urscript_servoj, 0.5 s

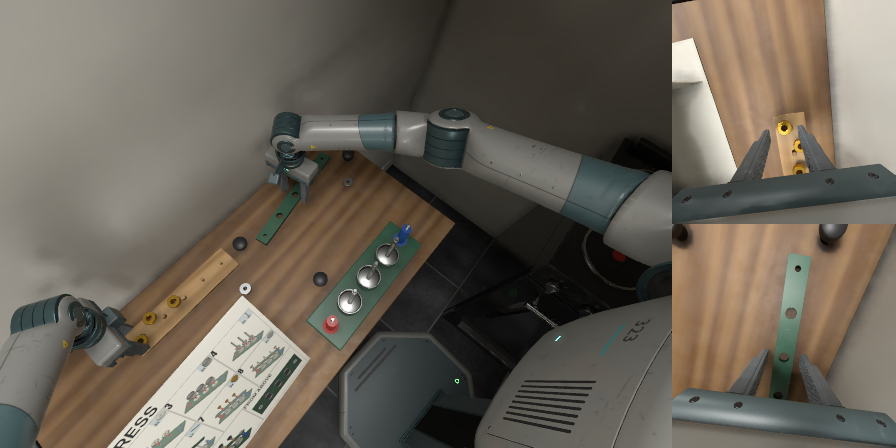R joints 64 10 -76 53 -116 82 117, 727 -79 24, -1 0 -100, 96 27 -1, 57. L joints 88 47 -122 74 -81 58 -60, 666 442 68, 0 0 -100, 100 8 0, 50. Torso joints 893. Base. Camera 333 211 876, 26 -33 -91, -70 -72 6
servoj([1.1176, 0.1707, -1.3289, 0.9312, -2.0221, 1.4296, 2.0377]) # right
rq_move(140) # right
servoj([1.5424, 0.8163, -2.1212, 1.2862, -1.4145, 1.0132, -1.0548]) # left
rq_move(155) # left
set_torso([0.893])
set_base([0.000, 0.000, 0.0000])

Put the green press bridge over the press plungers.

servoj([1.1084, 0.1658, -1.3282, 0.9084, -2.0215, 1.4107, 2.0216]) # right
rq_move(220) # right
